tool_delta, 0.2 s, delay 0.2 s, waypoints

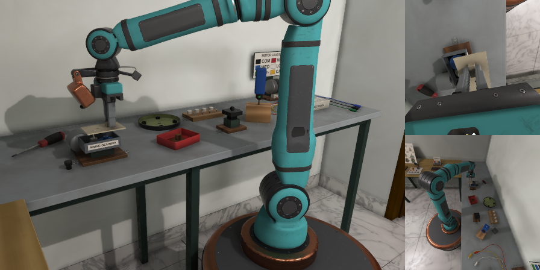R -267 309 956, 0 100 -1, 56 -1 -83, 14. Camera 435, 1 34 94, 100 -2 0

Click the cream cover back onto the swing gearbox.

R499456509500501500486
